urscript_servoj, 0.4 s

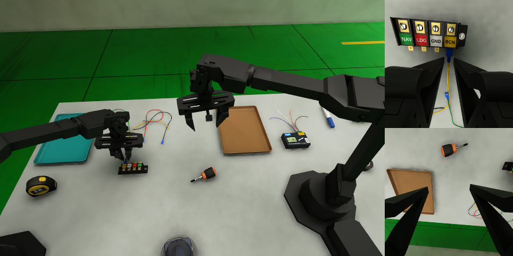R joints 56 11 81 -1 91 57, 294 -138 1052, 0 -5 -100, 3 100 -5, 66. L joints 49 25 93 0 65 41, 346 140 879, -3 4 -100, 15 99 3, 15. Camera -85 -16 1514, 62 -13 -77, -21 -98 0
servoj([0.9701, 0.1845, 1.4084, -0.0253, 1.5870, 0.9992]) # right
rq_move(0) # right
servoj([0.8572, 0.4390, 1.6225, -0.0023, 1.1266, 0.7117]) # left
rq_move(197) # left

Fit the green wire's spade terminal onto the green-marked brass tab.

servoj([0.8542, 0.4280, 1.5934, -0.0022, 1.1634, 0.7117]) # left
